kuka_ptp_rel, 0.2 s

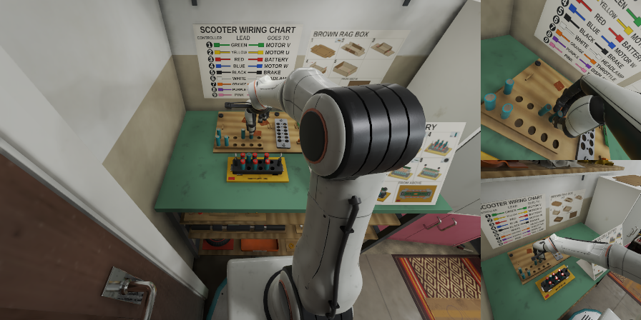R joints -6 14 104 -21 30 12, 698 66 75, 0 0 -100, 100 -6 0, 8, tips 22 52 176, 33 81 178, 9 81 177, -14 57 90, -30 56 81. Torso joints 371. Base. Camera 20 153 635, 66 -4 -75, -5 -100 0

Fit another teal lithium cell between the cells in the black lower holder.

PTP_REL {A1 0.04, A2 -0.31, A3 -0.27, A4 0.15, A5 0.64, A6 -0.55}
GRIP(0.0)
SET_thumb({thumb_x 0.1, thumb_y 1.3, thumb_z 0.4})
SET_middle({middle_x -0.6, middle_y -1.4, middle_z 0.7})
SET_ring({ring_x 0.1, ring_y 0.2, ring_z -3.8})
SET_little({little_x 0.5, little_y 0.9, little_z -2.7})
